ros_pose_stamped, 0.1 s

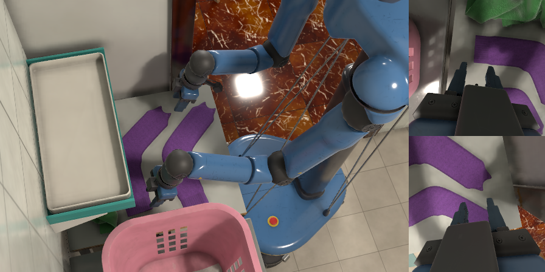R 450 -132 954, 29 -2 -96, -15 -99 -2, 40. L 595 169 955, 33 -1 -94, 1 -100 1, 40. Base. Camera 680 728 2514, -16 -41 -90, -97 24 6
right_pose: {position: {x: 0.4498, y: -0.1323, z: 0.9545}, orientation: {x: -0.987, y: 0.074, z: -0.146, w: 0.000}}
right_gripper: {position: 0.0399}
left_pose: {position: {x: 0.5948, y: 0.1686, z: 0.9548}, orientation: {x: 0.986, y: 0.005, z: 0.167, w: 0.003}}
left_gripper: {position: 0.0402}
base: {forward: 0.0000, left: 0.0000, turn_left: 0.000}

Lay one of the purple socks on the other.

right_pose: {position: {x: 0.4634, y: -0.1347, z: 0.9413}, orientation: {x: -0.982, y: 0.144, z: -0.122, w: -0.001}}
left_pose: {position: {x: 0.6031, y: 0.1674, z: 0.9425}, orientation: {x: 0.986, y: 0.009, z: 0.164, w: 0.006}}
